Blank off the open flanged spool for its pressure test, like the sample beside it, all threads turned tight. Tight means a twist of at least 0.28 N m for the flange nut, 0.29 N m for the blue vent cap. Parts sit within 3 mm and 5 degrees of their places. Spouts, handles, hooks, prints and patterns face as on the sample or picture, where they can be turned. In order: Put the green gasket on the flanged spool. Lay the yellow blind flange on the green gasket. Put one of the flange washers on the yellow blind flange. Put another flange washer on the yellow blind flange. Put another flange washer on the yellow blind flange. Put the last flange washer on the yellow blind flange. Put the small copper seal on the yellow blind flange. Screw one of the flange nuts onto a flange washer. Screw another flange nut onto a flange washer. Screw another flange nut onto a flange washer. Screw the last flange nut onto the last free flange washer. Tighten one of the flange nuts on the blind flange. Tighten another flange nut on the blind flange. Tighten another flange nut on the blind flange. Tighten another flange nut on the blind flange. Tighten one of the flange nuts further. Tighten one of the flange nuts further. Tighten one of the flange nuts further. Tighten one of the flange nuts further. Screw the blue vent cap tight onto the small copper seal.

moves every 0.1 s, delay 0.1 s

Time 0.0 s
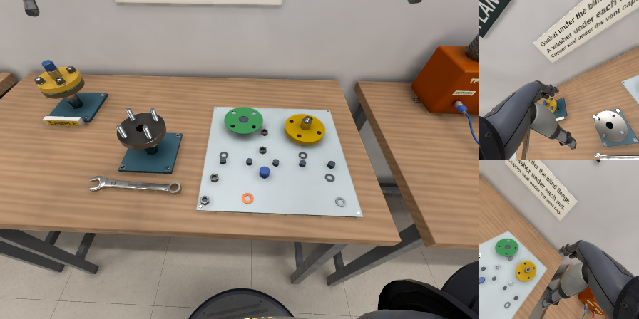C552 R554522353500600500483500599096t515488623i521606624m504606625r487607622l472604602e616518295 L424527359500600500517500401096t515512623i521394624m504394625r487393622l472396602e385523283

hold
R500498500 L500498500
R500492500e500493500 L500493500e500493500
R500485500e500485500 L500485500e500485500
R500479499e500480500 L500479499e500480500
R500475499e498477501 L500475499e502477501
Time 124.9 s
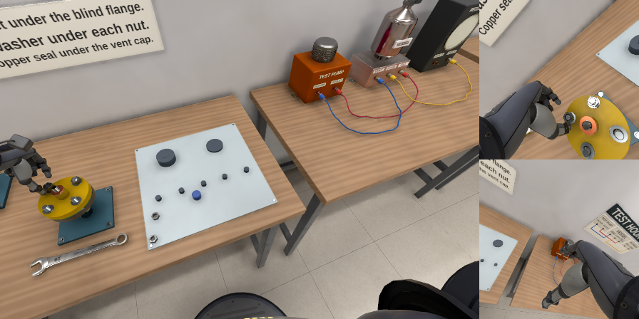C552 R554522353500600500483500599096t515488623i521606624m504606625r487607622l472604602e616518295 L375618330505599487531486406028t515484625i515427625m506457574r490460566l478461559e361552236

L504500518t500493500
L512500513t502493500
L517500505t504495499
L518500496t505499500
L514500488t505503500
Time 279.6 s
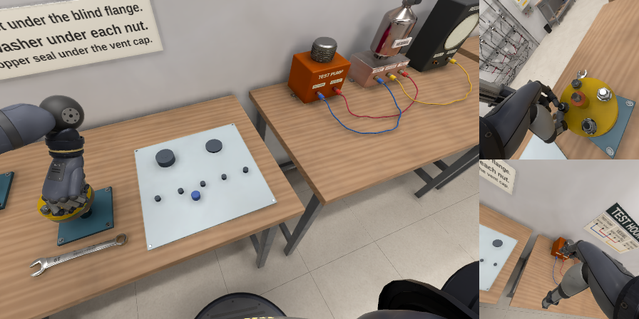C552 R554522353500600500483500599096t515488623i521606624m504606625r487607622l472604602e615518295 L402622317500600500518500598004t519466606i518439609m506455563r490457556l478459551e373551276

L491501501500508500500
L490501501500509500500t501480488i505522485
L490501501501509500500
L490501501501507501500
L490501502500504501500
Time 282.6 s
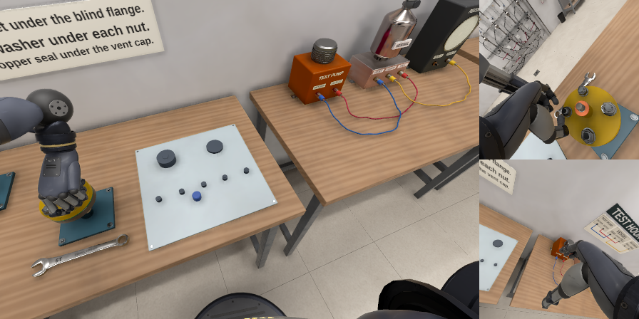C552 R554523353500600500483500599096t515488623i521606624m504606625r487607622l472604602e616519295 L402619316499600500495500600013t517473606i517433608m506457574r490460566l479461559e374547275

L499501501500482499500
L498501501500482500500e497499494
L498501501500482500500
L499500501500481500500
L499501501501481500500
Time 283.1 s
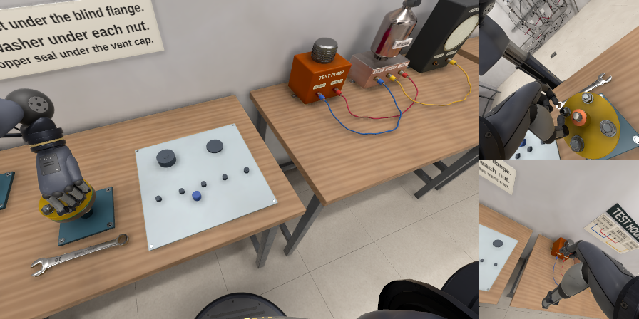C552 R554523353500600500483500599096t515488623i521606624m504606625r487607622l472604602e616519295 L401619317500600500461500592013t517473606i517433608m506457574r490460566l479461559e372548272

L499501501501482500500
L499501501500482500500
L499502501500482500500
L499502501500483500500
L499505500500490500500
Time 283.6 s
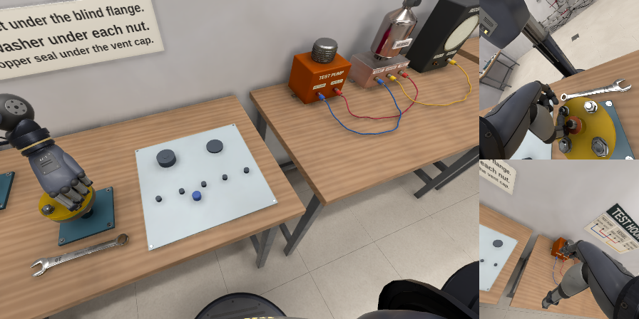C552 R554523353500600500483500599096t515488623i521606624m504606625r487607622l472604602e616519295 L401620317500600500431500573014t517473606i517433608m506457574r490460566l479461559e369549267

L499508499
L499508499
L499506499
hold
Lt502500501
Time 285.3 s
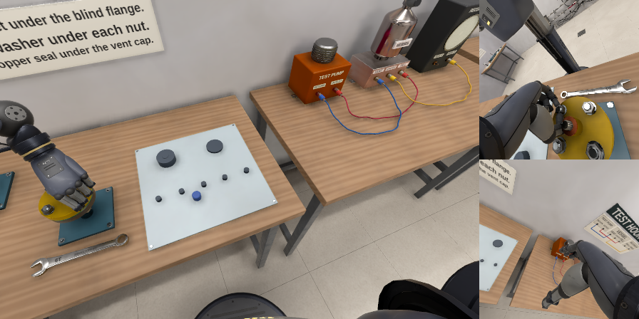C552 R554523353500600500483500599096t515488623i521606624m504606625r487607622l472604602e616519295 L401623317500600500428500569006t516469606i518439608m506457574r490460566l479461559e369551266

Lt504479488i505521486m500500497r500500497
Lm500500497r500500497l501499497
Li505522486m500500497r500500497
L499501499500503500500m500500497r500500497l500500498
L499501499500506500500m500500497r500499497l500500498
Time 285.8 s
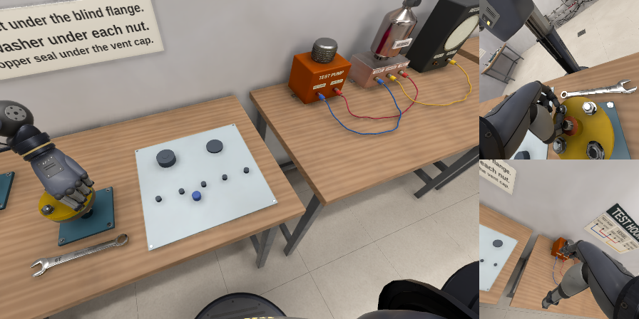C552 R554523353500600500483500599096t515488623i521606624m504606625r487607622l472604602e616519295 L401623317500600500428500569005t516468607i518439608m507456569r490460561l480460555e369551266

L499501499500508500500
L499501499500508500500m500500497r500499498l500499498
L499501499500508500500
L499501499500508500500
L498501499500509500500m500499499r500499499l499499499
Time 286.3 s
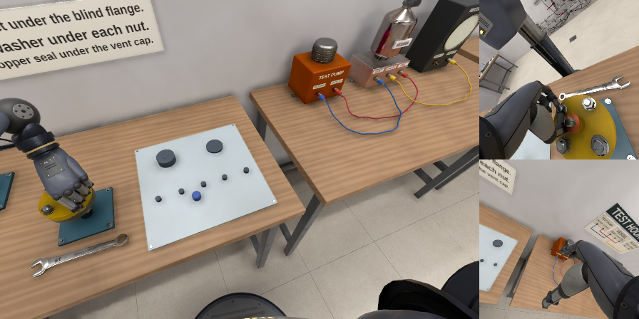C552 R554523353500600500483500599096t515488623i521606624m504606625r487607622l472604602e616519295 L401623317500600500437500578006t518469607i518440609m507456564r490459557l479460552e370551268

L498501498500509500500
L498501498500509500500
L498501498500509500500
L497501498500509500500
L497501498500509501500
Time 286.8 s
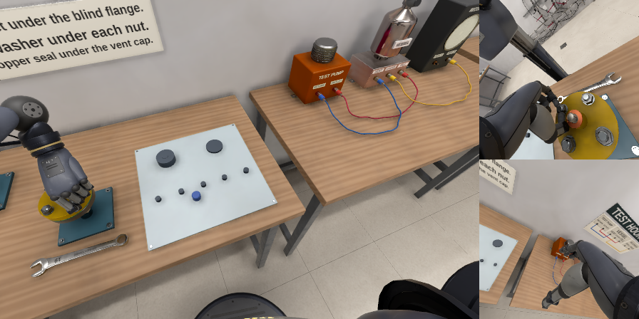C552 R554523353500600500483500599096t515488623i521606624m504606625r487607622l472604602e616519295 L401623317500600500450500586006t521469607i518440609m507455563r490458556l478459551e371551270

L497501498500509501500t498479487i505522484r499499499e502496504
L497502498500509500500
hold
hold
L497501499t499484491i504518488
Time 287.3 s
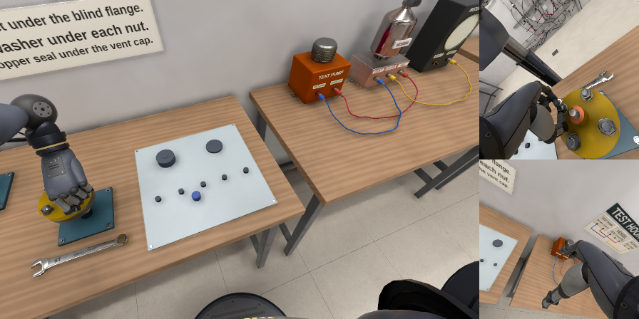C552 R554523353500600500483500599096t515488623i521606624m504606625r487607622l472604602e616519295 L401623317500600500461500592006t519468607i518440609m507455563r489457556l478459551e372550272

Lt499494498i501507497
Lt500501500i500499500
L496500498t501503500i500498500
L496497498t501504501i499496500
L497493499t501505500i500496499
L499490500501495500500t499505499i499494498m500501505r500502504l501501504
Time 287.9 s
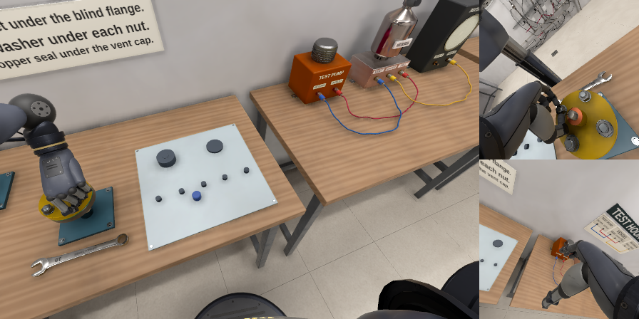C552 R554523353500600500483500599096t515488623i521606624m504606625r487607622l472604602e616519295 L401622317500600500462500592011t519472607i517436609m507455563r489457556l478459551e372550272

L501489500501488499500t499501499i500496499m500500506r500501503l500501503
L501492500500484499500i500499499m500500506r500502507l501502506
L500495500500482499500i500501500m500500506r500501504l500500503
L500496500501481499500m500501505l500500503
L500496499501482500500r500500502l500500502e493498487
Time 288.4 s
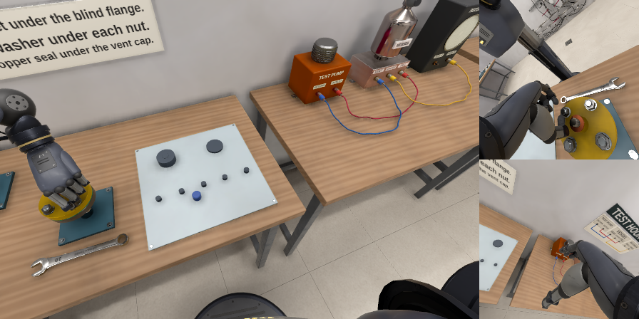C552 R554523353500600500483500599096t515488623i521606624m504606625r487607622l472604602e616519295 L401618317501600501439500579014t518474607i517433608m507456572r490459562l478460557e370549268

L500495499500482500500e494497487
L500495500500482499500r500500502e493498486
L500496500501482499500r500500502l501500501e494500483
L500496500501482500500e495500483
L500496500501481499500e495498482
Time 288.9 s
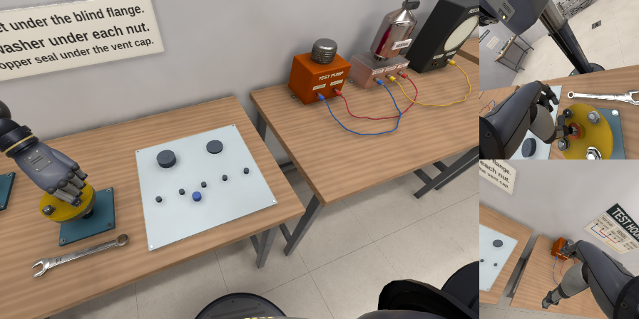C552 R554524353500600500483500599096t515488623i521606624m504606625r487607622l472604602e616519295 L401616317501600502415500553014t518473607i517433608m507457574r490460565l478460559e366549260

L500496499501481499500r500500501
L500495499501482500500
L500495500501482500500l500501500
L500496500501482500500
L499496500501482499500
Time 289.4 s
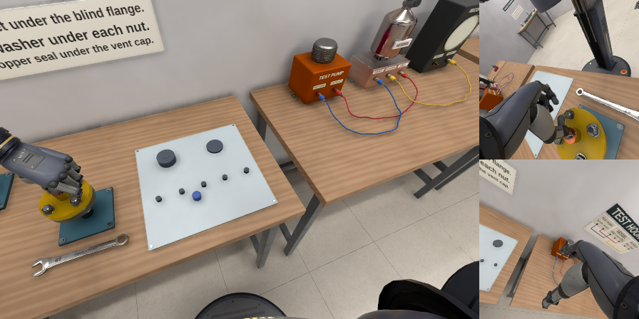C552 R554523353500600500483500599096t515488623i521606624m504606625r487607622l472604602e616519295 L401613317500600504402500520014t518473606i517433608m507457574r490460566l479461559e363549250

L499497500501482499500
L499498500501482500500
L498501500501482500500
L498503500501482500500
L499504500501482500500
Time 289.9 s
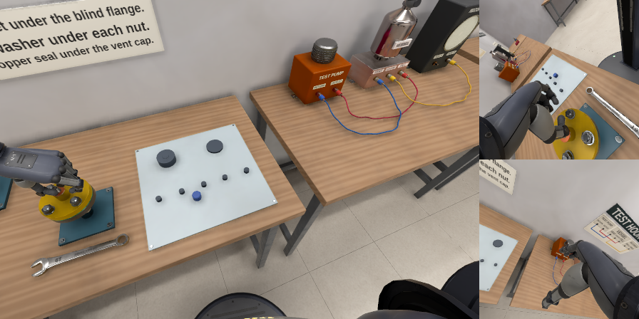C552 R554523353500600500483500599096t515488623i521606624m504606625r487607622l472604602e616519295 L400612317499600505401500485014t518473606i517433608m507457574r490460566l478461559e361549240

L499504500501481500500
L499504500501481500500
L499504500501482501500
L500504500501482501500
L500504500501482500500
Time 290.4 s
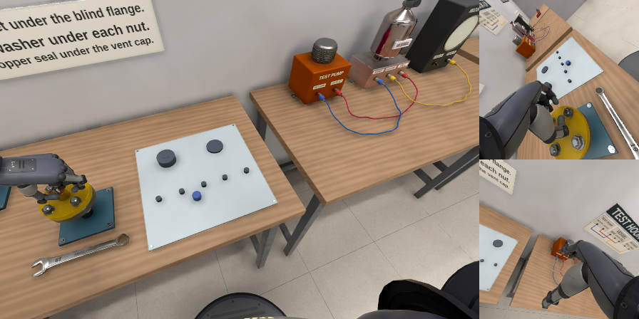C552 R554523353500600500483500599096t515488623i521606624m504606625r487607622l472604602e616519295 L399615318496600506413500452014t518473606i517433608m507457574r490460566l478461559e361550231

L500504500501482500500
L500504500500482500500
L500504500500482501500
L500504500501482501500
L500504500501481500500
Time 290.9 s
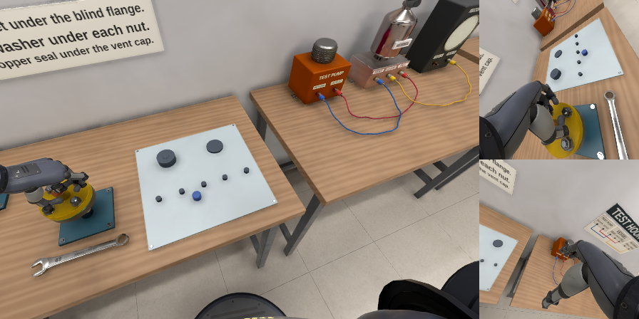C552 R554523353500600500483500599096t515488623i521606624m504606625r487607622l472604602e616519295 L399617318493600505434500425014t518473606i517433608m507457574r490460566l478461559e361551226

L500504500501481500500
L500504500500482501500
L500504500500482501500
L501504501500481501500
L501504501500482501500
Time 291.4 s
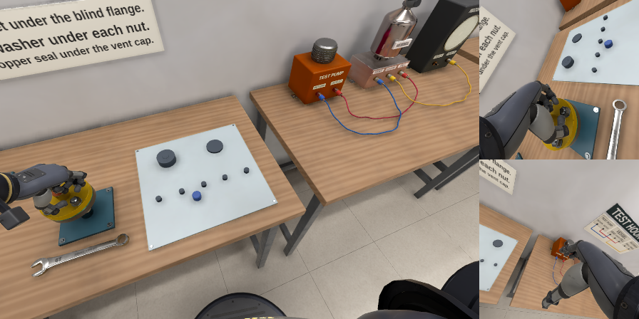C552 R554523353500600500483500599096t515488623i521606624m504606625r487607622l472604602e616519295 L399619317491600503465500406014t518473606i517433608m507457574r490460566l478461559e361551223

L500506500501489500500
L499508500
L499508499
L500505500
L500502500
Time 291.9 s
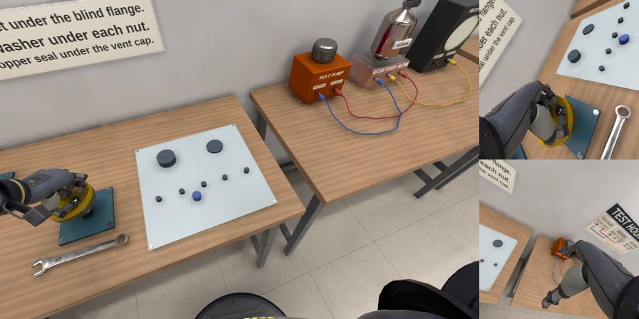C552 R554523353500600500483500599096t515488623i521606624m504606625r487607622l472604602e616519295 L399623318490599503477501403014t518473606i517433608m507457574r490460566l478461559e361552225

hold
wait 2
Lt500495500i501505500
hold
Li501505500
Lt499502500i500505500
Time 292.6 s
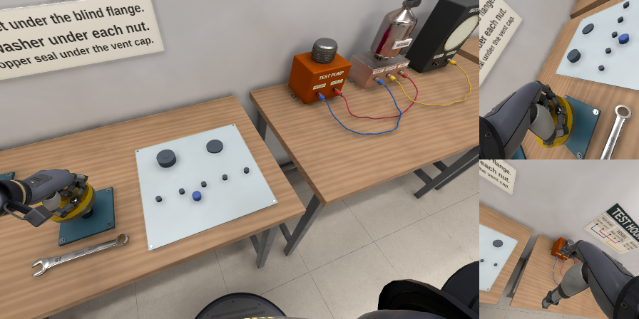C552 R554523353500600500483500599096t515488623i521606624m504606625r487607622l472604602e616519295 L399623318490599503477500403009t518471607i518436608m507457574r490460566l478461559e361552225

Li500505500
Lt500501499i500501499
Lt501492496i502507495m500500499r500500498l501499499
Lt502483493i503514491m500500497r500500497l501499497
Lt502479490i504518489
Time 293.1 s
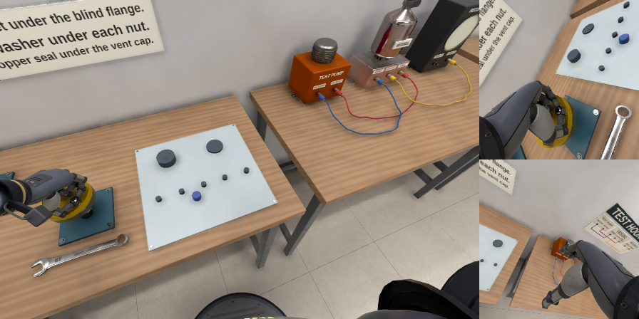C552 R554523353500600500483500599096t515488623i521606624m504606625r487607622l472604602e616519295 L399623318490599503477500403008t517471606i518440607m507457574r490460566l479461559e361552225

Li503518488m500500497r500500497l501500497
Lt502479489i504521487m500500497r500500497
Lt503479488m500500497l500500498
L500501501499502500500m500500497r500500497l500500498
L500501501499505500500
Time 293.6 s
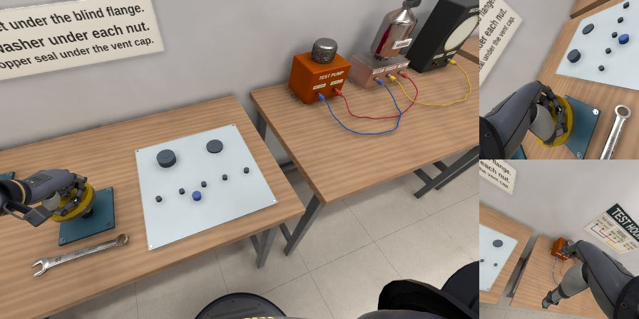C552 R554523353500600500483500599096t515488623i521606624m504606625r487607622l472604602e616519295 L399623318490599503477501403006t517469607i518440608m507457569r490460561l479460555e361552225

L500501501500507500500m500500497r500499497l500499498
L500501501500508500500
L500501501500508500500
L501501501500508500500t501479487i505521485m500499498r500499498l500499498
L501501501500508500500
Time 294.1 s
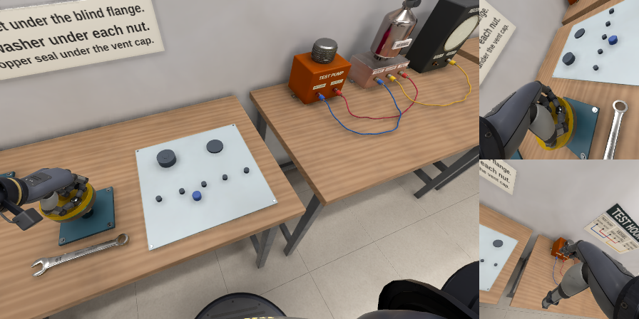C552 R554523353500600500483500599096t515488623i521606624m504606625r487607622l472604602e616519295 L399623318491600503466500406006t519469607i518440609m507457565r490459558l478459552e361551225

L501501501501509500500
L501501501501509500500t499479487m500499499r500498499
L501502501500509500500
L502502501500509500500
L502502500500509500500
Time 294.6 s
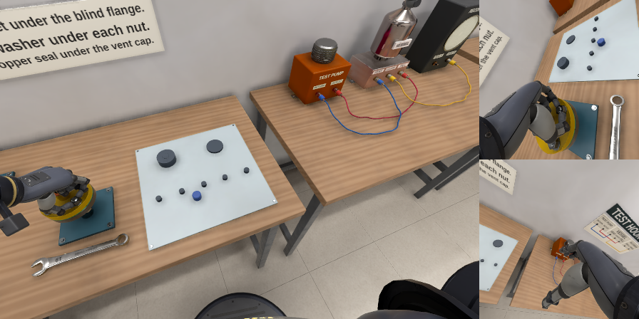C552 R554523353500600500483500599096t515488623i521606624m504606625r487607622l472604602e616519295 L399623318491599505452500412007t522469607i518440609m507455563r490457556l478459551e361551225

L502502500500507500500
hold
hold
L502502500500502500500t496484492i504517489
Lt498494497i501506497
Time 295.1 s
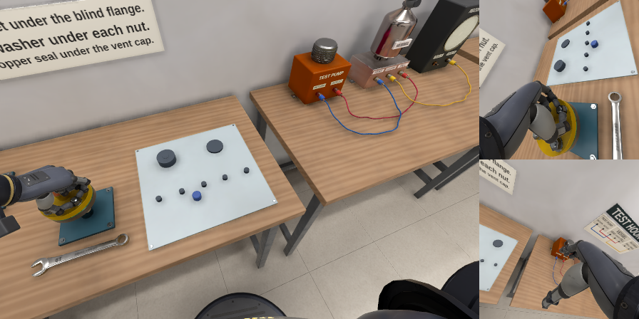C552 R554523353500600500483500599096t515488623i521606624m504606625r487607622l472604602e616519295 L399623318491599506446500416007t523469607i518440609m507455563r490457556l478459551e361551225

Lt500501500i500499500
Lt500502500i500498500
Lt501504501i500497500
Lt500505500i500496500
Lt497505500i499494499m500501505r500502504l500501503
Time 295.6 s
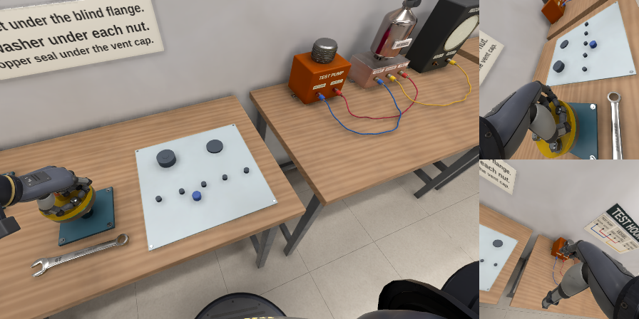C552 R554523353500600500483500599096t515488623i521606624m504606625r487607622l472604602e616519295 L399623318491599506444500417010t523472607i518437609m507455563r490457556l478459551e361551225

Lt495503499i499496499m500501506
Lt496499499m500500506r500502507l501502506
Lt497497499i500500499m500500506r500500504l501501503
Lm500500505r500500504
L500499500t499499500m500501504l500500502
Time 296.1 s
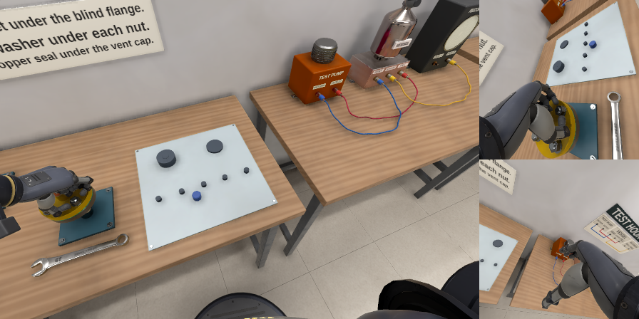C552 R554523353500600500483500599096t515488623i521606624m504606625r487607622l472604602e616519295 L399623318491599506444500417015t518474606i517432608m507456570r490459562l479461556e361551225

L500498500r500500502
L500495500r500500502
L500491500l500500502
L497483501499499499500r500501501
L492476503498498498500
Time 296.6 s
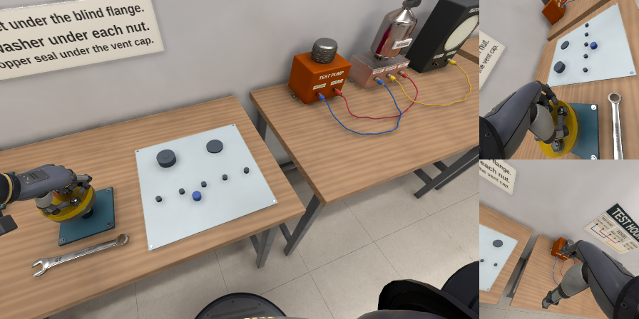C552 R554523353500600500483500599096t515488623i521606624m504606625r487607622l472604602e616519295 L399621318491599506444500417014t517473606i517433608m507457574r490459565l478461558e361551225

L481478508498497498500
L470486513498496497500
L466499515498496496500l501500500
L467511515498496496500
L475519511498496497500
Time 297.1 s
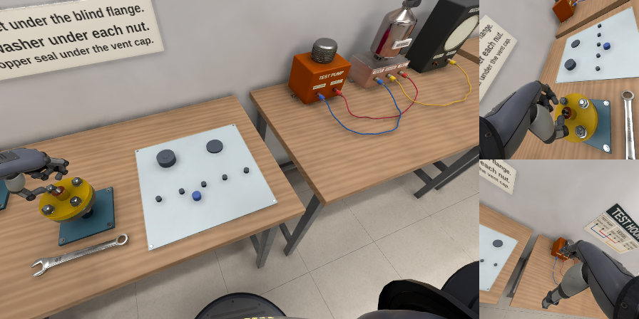C552 R554523353500600500483500599096t515488623i521606624m504606625r487607622l472604602e616519295 L387613323497600502449500414014t517473606i517433608m507457574r490460566l478461559e361551226

L485522506499497498500
L493518502
L498511501
L500507500
L500504500
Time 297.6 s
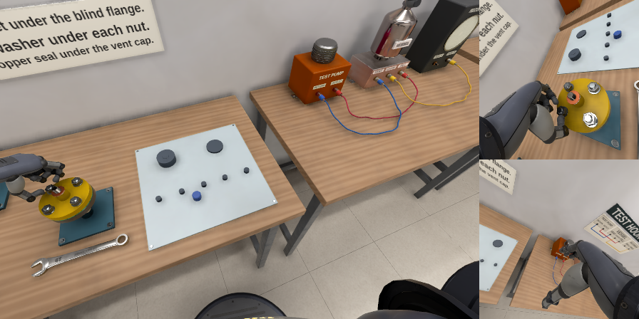C552 R554523353500600500483500599096t515488623i521606624m504606625r487607622l472604602e616519295 L380622326500600500453500412014t517473606i517433608m507457574r490460566l479461559e361552230

L500502500
hold
hold
hold
Lt500495500i500505500
hold
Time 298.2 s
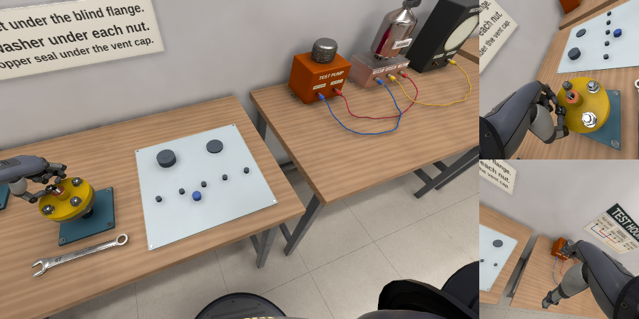C552 R554523353500600500483500599096t515488623i521606624m504606625r487607622l472604602e616519295 L380623326500600500453500412014t517473606i517433608m507457574r490460566l479461559e361552231

hold
Lt500502500i501505500
Li501505500
Li501505500
Lt500496498i500503498
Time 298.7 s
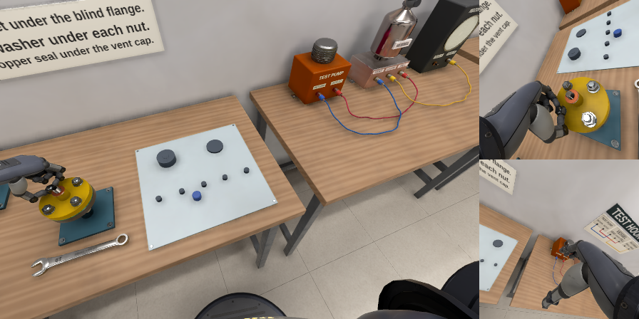C552 R554523353500600500483500599096t515488623i521606624m504606625r487607622l472604602e616519295 L380623326500600500453500412009t517473607i518440608m507457574r490460566l479461559e361552231

L500500499t501487495i501509494m500500498r500500498l500500498
Lt502480491i503515489m500500497r500500497
Lt502480490i504518488m500500497l500500497
Lt503479489i505521487m500500497r500500497
Lm500500497r500500497l501499498
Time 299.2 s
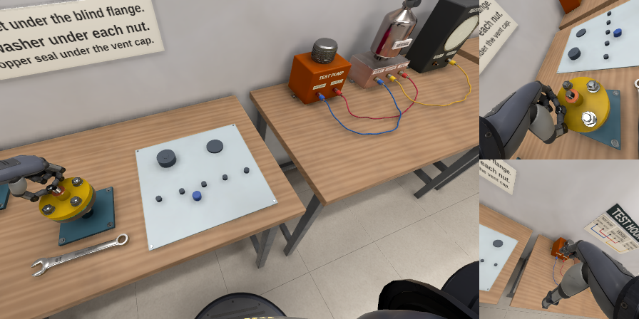C552 R554523353500600500483500599096t515488623i521606624m504606625r487607622l472604602e616519295 L380623326500600500453500412006t518469607i519440608m507457571r490460563l479461557e361552231

L501500500500501500500t502479488m500500497l501499498
L501501500500505500500i505521485m500500497r500500497l500499498
L501501500499507500500
L501501500499508500500m500500497r500499497l500500498
L501501500500508500500
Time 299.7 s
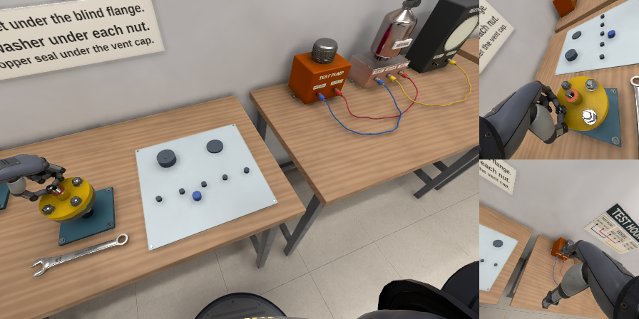C552 R554523353500600500483500599096t515488623i521606624m504606625r487607622l472604602e616519295 L380623326500600500447500415006t518469607i518440609m507457567r491460559l479459554e361552232

L502501500500508500500m500500497l500499498
L502501500500509500500m500499498r499499499
L502501500500509500500
L502501500500509500500
L502501500500509500500m500499499r500499499l500500499
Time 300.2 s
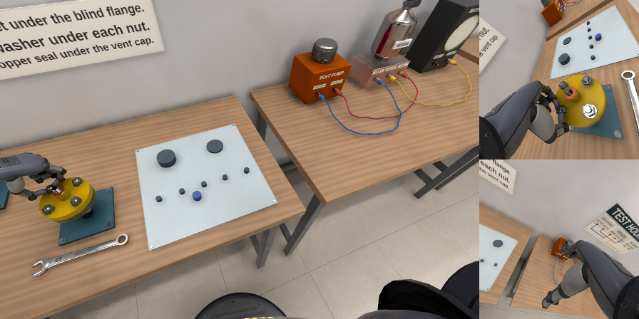C552 R554523353500600500483500599096t515488623i521606624m504606625r487607622l472604602e616519295 L380623326500600500435500424007t520469607i518440609m507456563r490458557l478458552e361553234

L502501500500509500500
L502501500500509500500
L502501499500509500500
L502501499500509500500
L502501499500508500500e500498507
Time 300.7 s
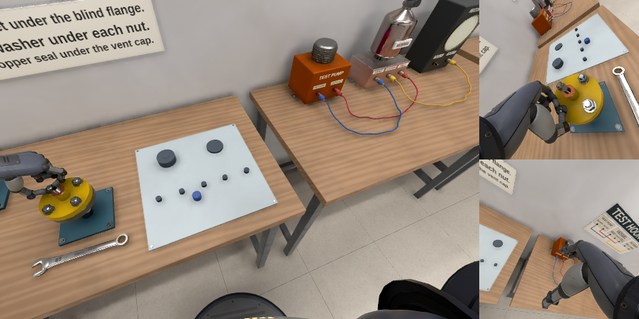C552 R554523353500600500483500599096t515488623i521606624m504606625r487607622l472604602e616519295 L380623327500600501424500435007t522470607i518440609m507455562r490458556l478458551e361553237

Lt496479487r500499500
hold
hold
L502501499t498489494i503512493
Lt501500500i500501500r500501500
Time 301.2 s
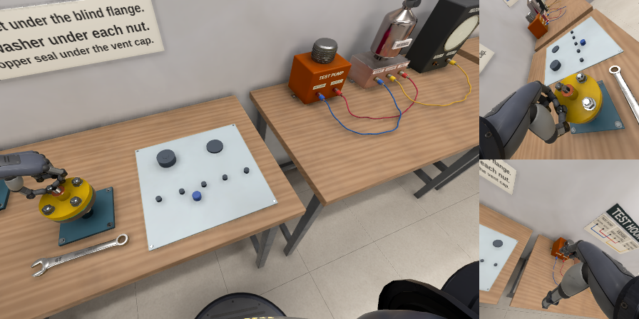C552 R554523353500600500483500599096t515488623i521606624m504606625r487607622l472604602e616519295 L380623327500600501421500438007t521470607i518440609m507455562r490457556l478459551e361553239

Lt501502500i500499500
Lt500503500i499497500
Lt500504500i499496499
Lt498505499i499493499m500501503r500501502l500501501
Lt497502499i499495499m500501506l501502505
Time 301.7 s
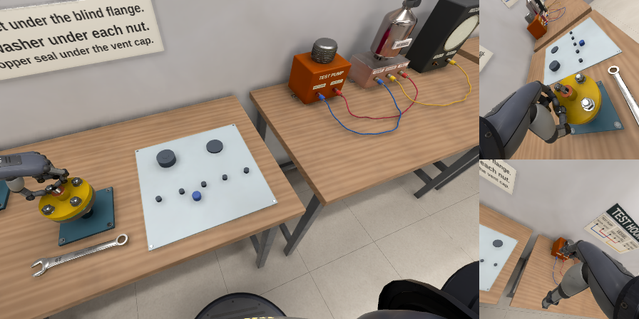C552 R554523353500600500483500599096t515488623i521606624m504606625r487607622l472604602e616519295 L380623326500600500421500439013t522473607i517436609m507455562r490458556l478459551e361553239

Lt497499499r500501506l501502505
Lt497498500i500500499m500500506r500501504l501502504
L500499500i500501500m499500506l500500504
L500497500r500500502
L500494500m500500503l500500503
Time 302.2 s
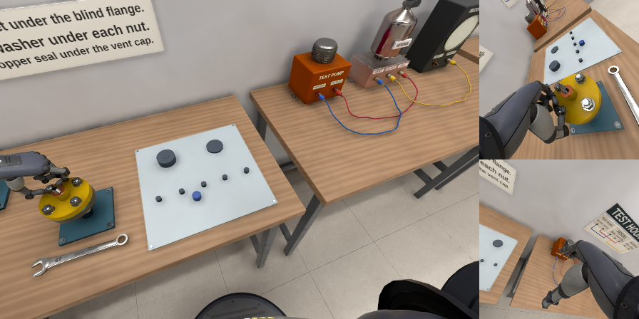C552 R554523353500600500483500599096t515488623i521606624m504606625r487607622l472604602e616519295 L380623326500600500421500439014t518474607i517433608m506456572r490460562l479461557e361553239

L500489499500503500500r500500502
L501484498500508500500r500500502
L502482497501512501500r500500502
L503484495501515501500r500500502
L503487492501516501500
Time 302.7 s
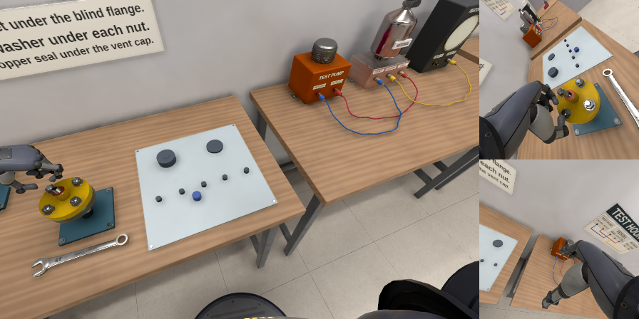C552 R554523353500600500483500599096t515488623i521606624m504606625r487607622l472604602e616519295 L381616325499600502413500450014t517473607i517433608m507456574r490459565l478461560e361552239

L504490489502516501500
L506493487502516500500
L507498485502516500500
L507503485501516501500
L506506486501516501500
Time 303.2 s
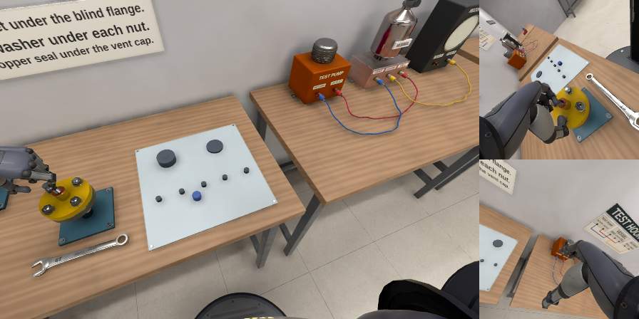C552 R554523353500600500483500599096t515488623i521606624m504606625r487607622l472604602e616519295 L384612319499600506402500480014t517473607i517433608m507456574r490460566l478461560e361551238

L505508488502516500500
L504511489502516499500
L504513491502516500500
L502515494502516500500
L501515497501513500500
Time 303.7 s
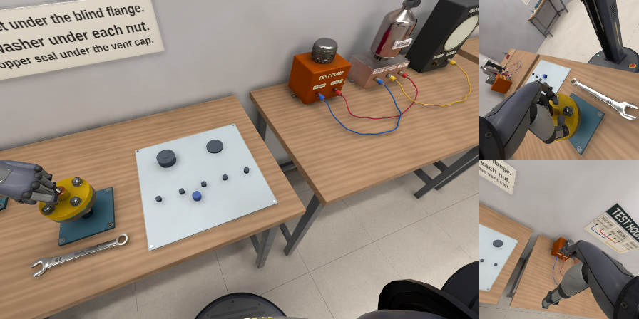C552 R554523353500600500483500599096t515488623i521606624m504606625r487607622l472604602e616519295 L386618313501599510401500511014t517473607i517433608m507456574r490460566l478461560e361553238

L501512499e500498508
L500509500e501499504
L500505500500500500500e500501502
L500504500
hold
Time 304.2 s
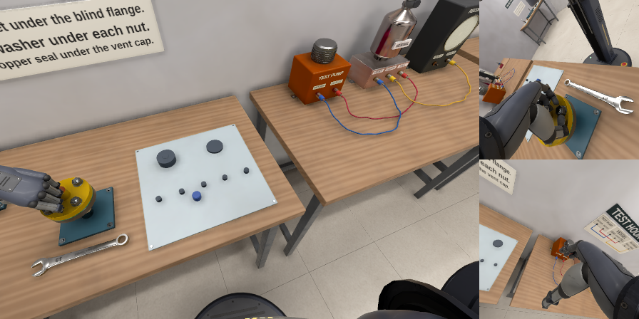C552 R554523353500600500483500599096t515488623i521606624m504606625r487607622l472604602e616519295 L386623313502599511402500519014t517473607i517433608m507456574r490460566l479461560e361553241

Lr499500501
hold
hold
Lt500495500i501505500
hold
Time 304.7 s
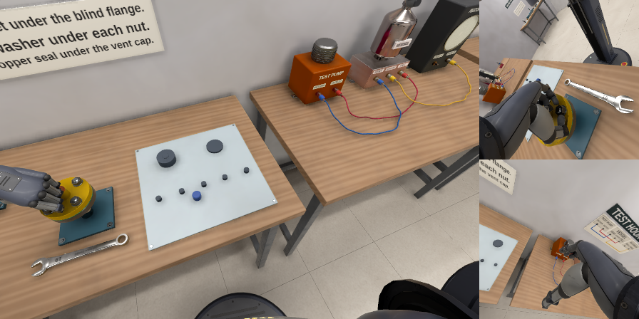C552 R554523353500600500483500599096t515488623i521606624m504606625r487607622l472604602e616519295 L386623313502599511402500519014t517473607i517433608m507456574r490460566l478461560e362553241

Li501505500
Lt500502500i500505500r501500500
Li500505500
Lt500498498i500504498
Lt501488494i502510493m500500498r500500497l501499498
